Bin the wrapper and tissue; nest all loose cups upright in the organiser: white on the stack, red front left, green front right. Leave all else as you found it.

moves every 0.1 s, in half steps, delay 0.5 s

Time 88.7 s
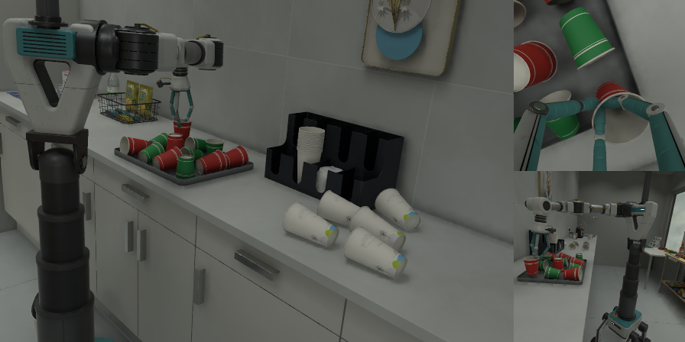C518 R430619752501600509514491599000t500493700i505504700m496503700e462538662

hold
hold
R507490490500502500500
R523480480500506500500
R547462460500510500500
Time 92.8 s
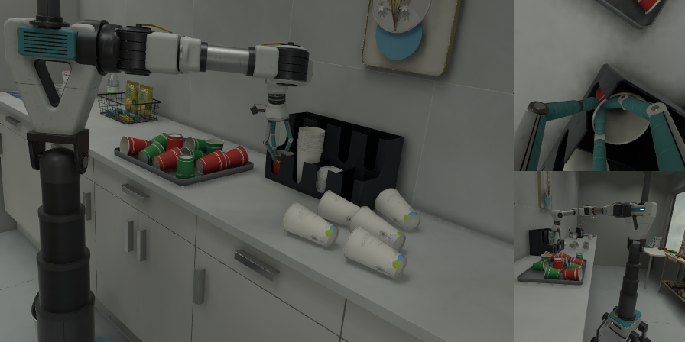C518 R527627676509599510571487569000t500493700i506504699m496503700e521535582

hold
R501496502t500498500i502501500m498501500
R501496502i501501500
hold
hold
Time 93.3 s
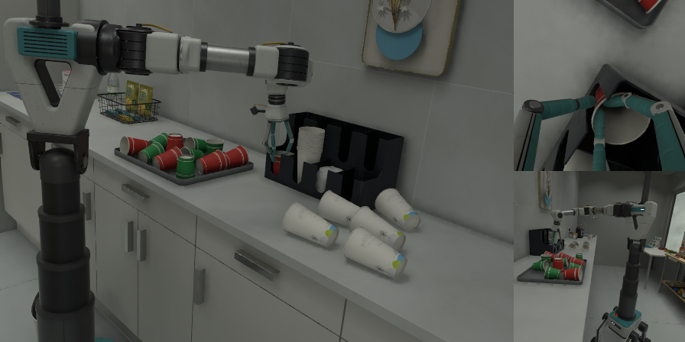C518 R527627676509599510571487569011t500488699i510506699m490506699e521535582

hold
R499492498
R499484498
R499470498
R496456499499504502500t500497500i502501500m498501500
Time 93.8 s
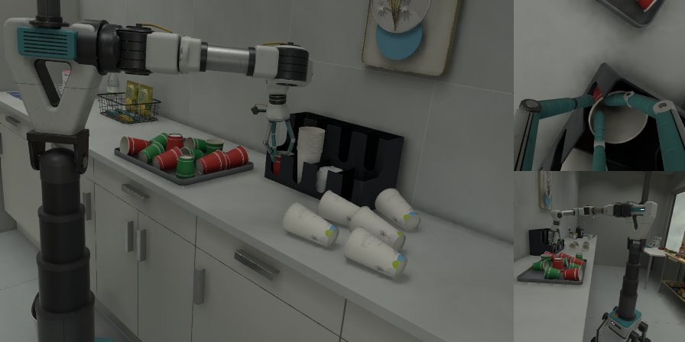C518 R528627677509599510571487569016t500486700i512507699m488507700e521535582

R492438500496510505500t500493500i506503500m494503500
R482426503493522508500
R461424511489536516500m496502500
R438432519483552522500
R407450526477564527500
R381468534471572527500
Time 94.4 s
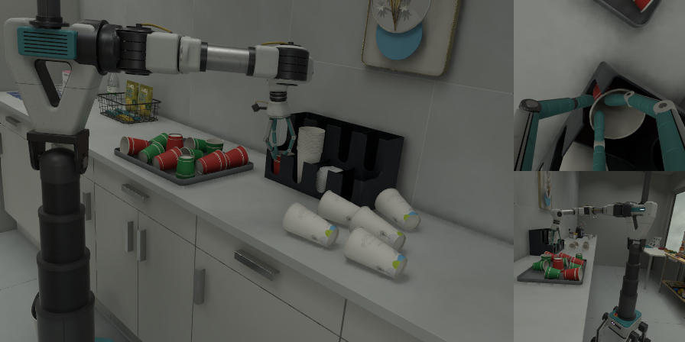C518 R528624677509599510571487569018t500485700i513508699m487507700e521535582

R361484538467576526500
R353494540463578525500e469508604
R353502538460578522500e464510606
R361510534459574519500
R383518530461568513500
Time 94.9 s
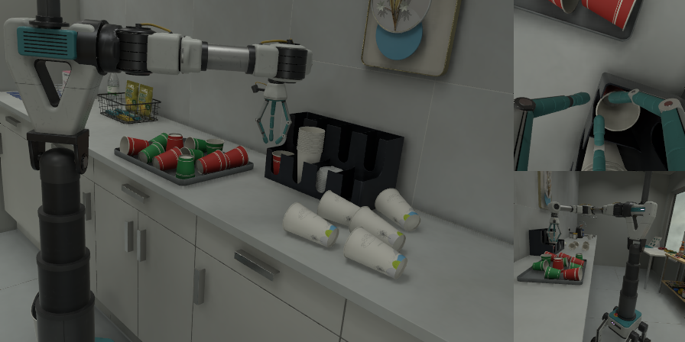C518 R519610679499600501588501548030t500479700i518510700m481510700e520534589

R407524525464558510500
R437528515471544508500
R462528508479532506500
R481518501489518503500
R492508498
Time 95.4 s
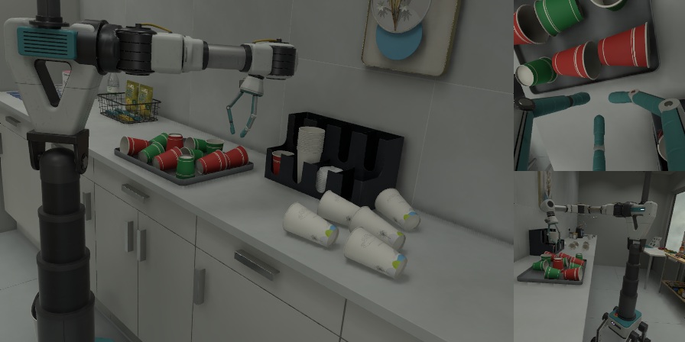C518 R490609686477595482597522494030t500479700i518510700m481510700e514535610

hold
R499498498500500500500
hold
hold
R495510496
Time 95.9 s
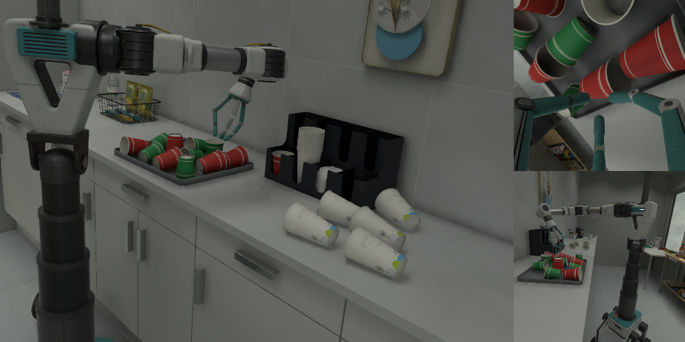C518 R476614689464589472589523460030t500479700i518510700m481510700e509540620

R493522496
R493542494
R493554494
R490556491
R486548490
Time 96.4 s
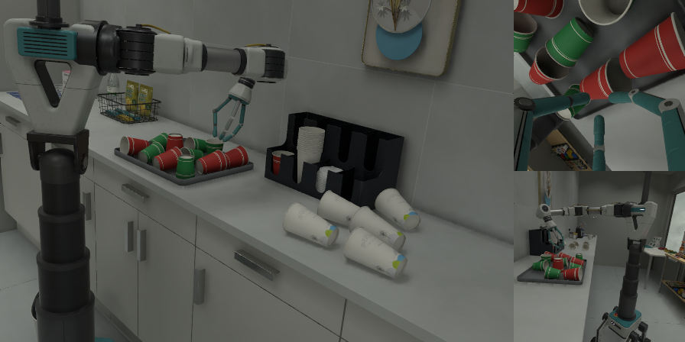C518 R476615689464589472588523459030t500479700i518510700m481510700e508540621

R485532487
R485518487
hold
hold
hold
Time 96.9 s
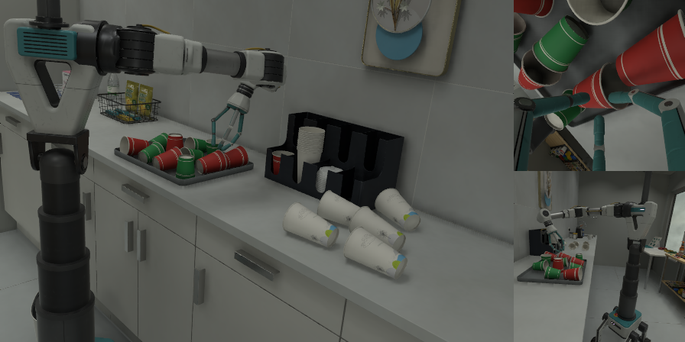C518 R475624689464589472588523459030t500479700i518510700m481510700e508543621

Rt500503500i497499500m503499500
Rt500505500i496498500m505498500
Rt500505500i496498500m505498500
Rt500505500i496497500m504497500
Rt500505500i496497500m504497500
Rt500505500i496497500m504497500
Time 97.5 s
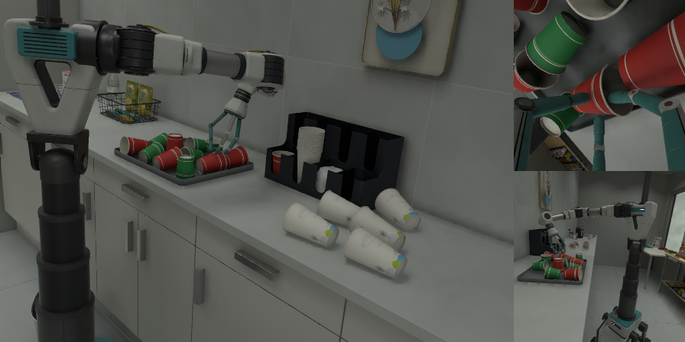C518 R473628687464589472588523459030t500479700i518510700m481510700e508544620

Rt500505500i496498500m505497500
Rt500505500i496498500m501500500
R497498497t500501500i499500500m501500500
Rt500504498i494496497m506497497
R497498497i494496497
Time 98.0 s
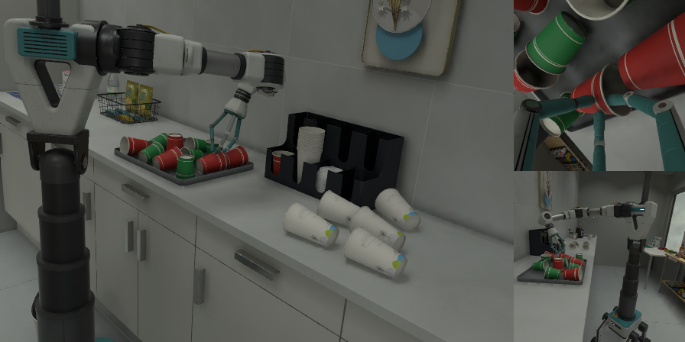C518 R473628687464589472588523459014t500487700i512506699m489506700e508544620

R493492494
R488486490
R480476484m504499499
R471468477
R464462473
R463458470
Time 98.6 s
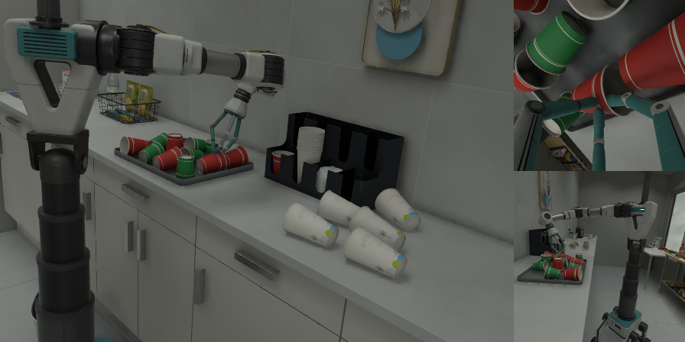C518 R473628687464589472588523459007t500492699i510506700m492504698e508544620

R468448476i497499500m502499500
R478438483i498499500
R486436490m503499500
R492446493t500502500i497498499
R495464494m503499499
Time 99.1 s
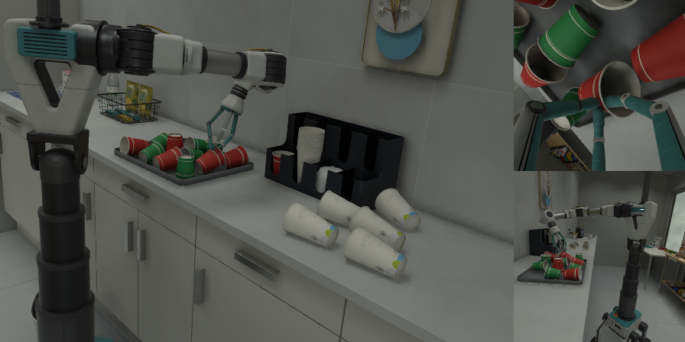C518 R469624684464589472588523459003t500493698i508504699m494503698e510543617

hold
R499492498t500503500i496498499m503499499
Rt500503499
hold
hold
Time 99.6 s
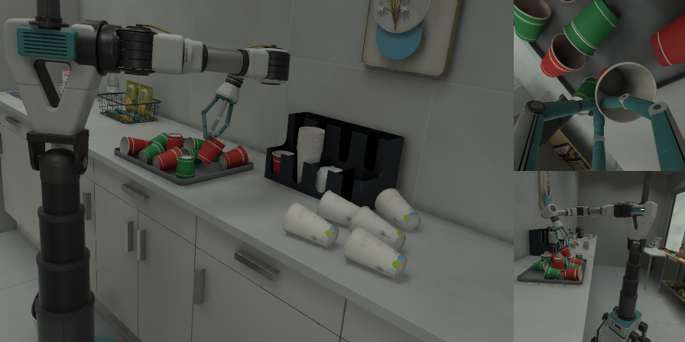C518 R465613681464589472588523459001t500493698i507504699m494503699e512540615

R505488497502500499500e503488497
R514474496506500493500e506484485
R531450493512500489500e514474473
R545430488516498482500
R565412486522498475500
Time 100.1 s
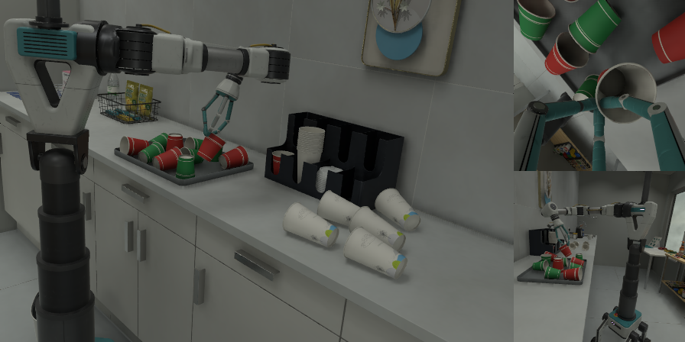C518 R465611681464589472588523459000t500494699i506504699m494503699e512539614

R580402484526496470500
R597408483529496467500
R608426480529496467500
R621452480529496467500i496497498m504498498
R629476480529498467500m503498499
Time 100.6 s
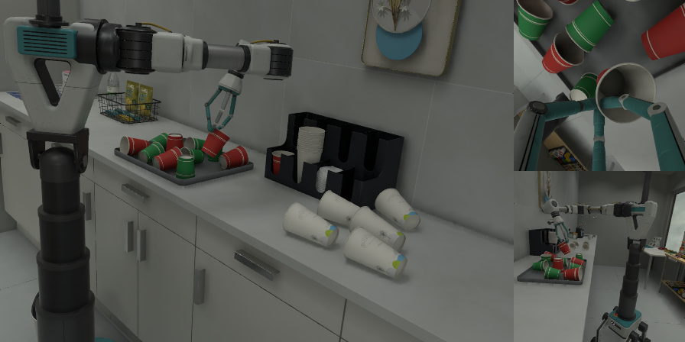C518 R470605681468592476589520460000t500494699i506504699m494503699e514535611

R633496479529498467500
R633512479527498466500
R621522480524496468500i497498499
R603526483521496473500
R575522487517498478500
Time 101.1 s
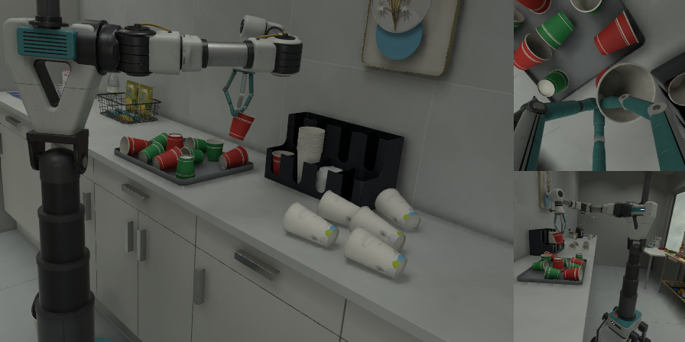C518 R491590679490599494593508465000t500494699i506504699m494503699e518530597

R553516491513498485500
R527508493
hold
R501498498
hold
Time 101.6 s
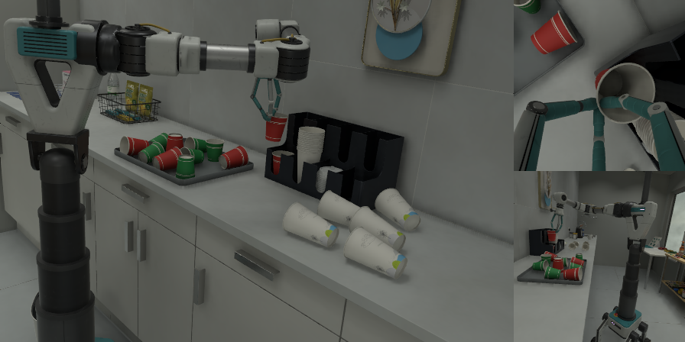C518 R519592676512598513594493467000t500494699i506504699m494503699e521532579

hold
hold
R497502497499500498500
R496508499497498497500
R496520499495494496500
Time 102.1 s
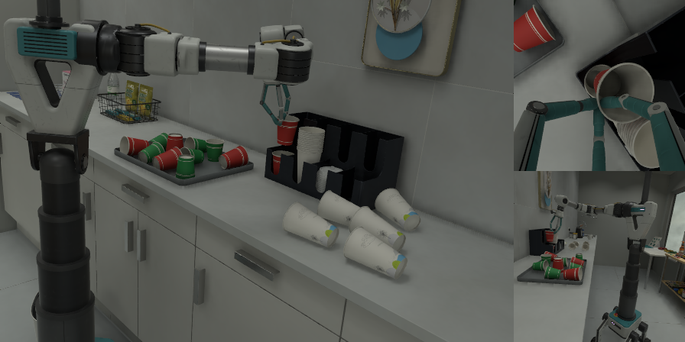C518 R526594676518597518594489467000t500494699i506504699m494503699e521532574

R496532499492492498500
R496548499492494498500
R496560499
R496570499
R499574498
R499574498
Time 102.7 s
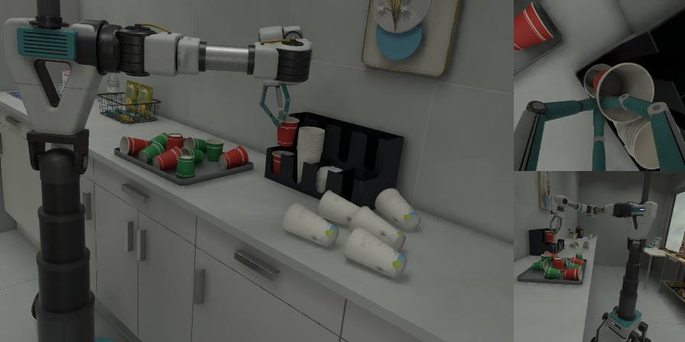C518 R527596676519597517594487468000t500494699i506504699m494503699e521532575

R497570497
R497560497
R497548497
R497532497500498500500
R497520497t500502500i497498499m503499499
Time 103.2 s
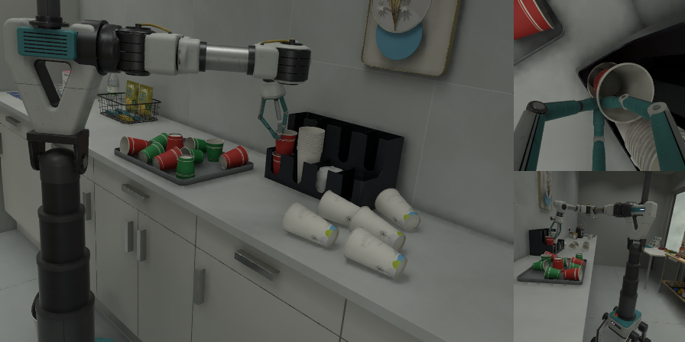C518 R526608676519597514595485471000t500494699i506504699m494503699e521533577

Rt500501500i499499500m501500500
R495502496t500499500i501500500m499500500
Rt500498500i501501500m499500500
R495500496t500500499i499500500m500499500
R495498496t500499500i500500499m500501500
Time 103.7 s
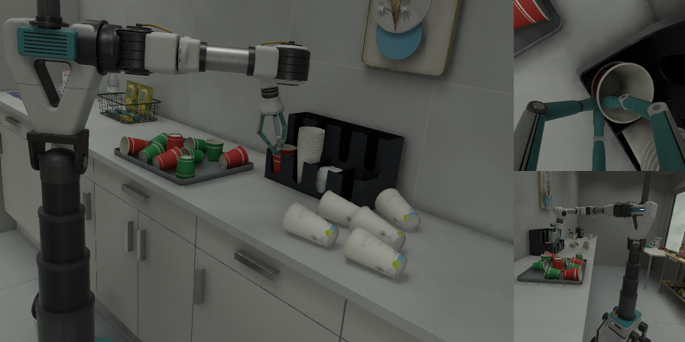C518 R527621676519597514595485471000t500494699i506504699m494503699e521534578

Rt500496500i503501500m497502500
Rt500494501i505502500m494504500
hold
Ri502502500
Rt500498500i501501500m499501501
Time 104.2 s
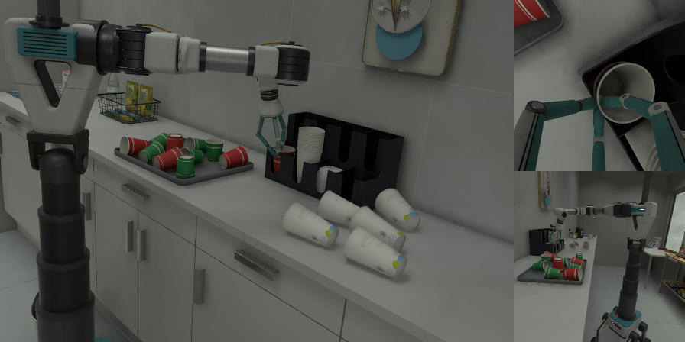C518 R526622675519597514595485472003t500493699i507505699m493503699e521534578

hold
Rt500499500
hold
hold
R497490497
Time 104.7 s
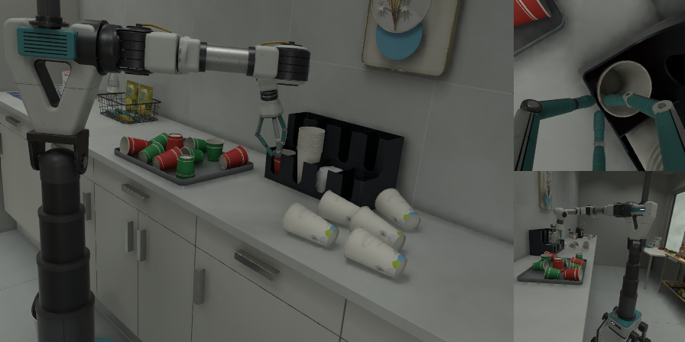C518 R526622675519597514595485472016t500486699i512507699m487507699e521534578

R497482495500502500500
R492468485500510500500
R484456468502522501500t500497500i503502500m498502500
R472446440502542501500t500493500i506504500m494504500
R462440411502562499500i506503500
R455444384504582499500m496502500
R458454362505598497500
R470468347506606495500
R483478339506608493500
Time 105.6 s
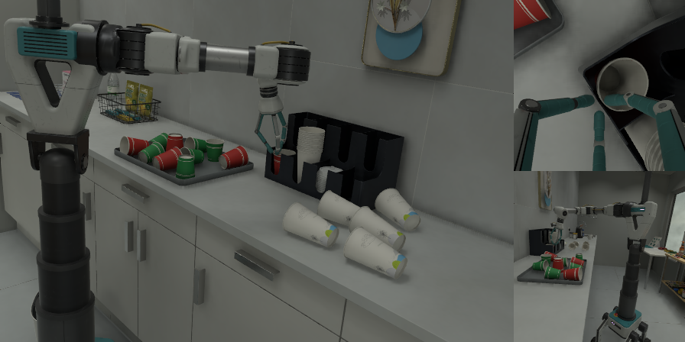C518 R525619673520597513594485468018t500485699i513508699m487507700e521534576

R497488336509608490500
R506494333510608486500
R510496332511608483500
R513498331512608481500
R516500334515606477500e443534368
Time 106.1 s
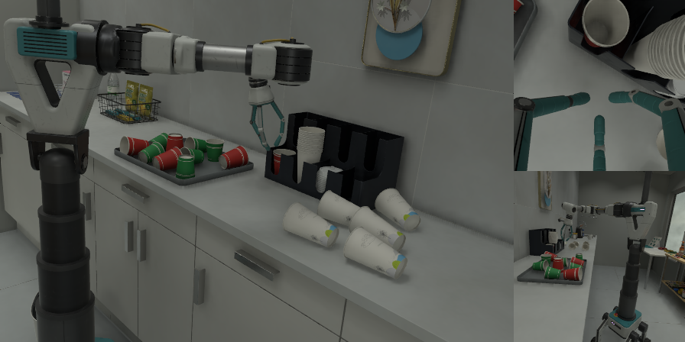C518 R518609650526597504562487423031t500478699i519511699m481511700e521531561

R521506337516604475500e435524368
R534514343519604472500e430512379
R547520349517602470500e432486400
R558524367516594467500e438494415
R559526386515582469500e448506437
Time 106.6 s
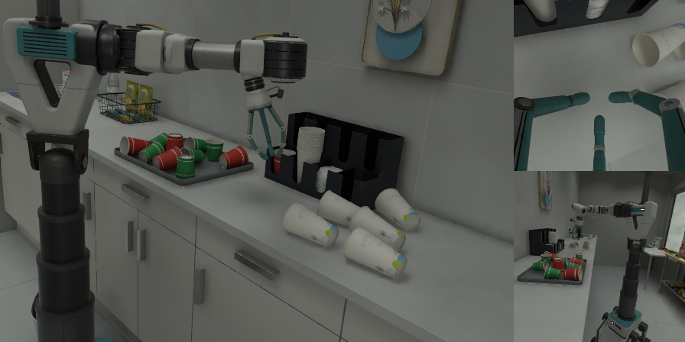C518 R520607615532594489490492401031t500478699i519511699m481511700e514527537

R550522415511564476500e465490456
R537516440510544482500e478476477
R520508468505524489500e492472493
R508502486502512494500
hold
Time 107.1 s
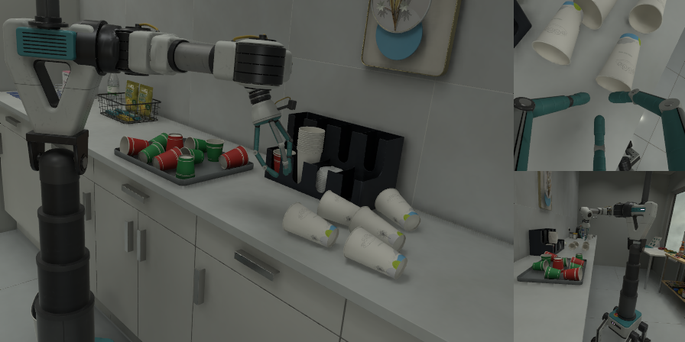C518 R528610582537589475427512433031t500478699i519511699m481511700e500529513

R499498502
hold
hold
hold
hold
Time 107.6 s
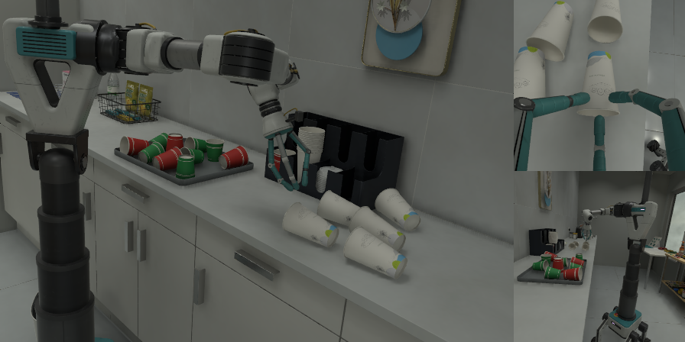C518 R536613569539586469412525459031t500478699i519511699m481511700e495526507

R496498505
hold
R496498505
hold
hold
R499504502
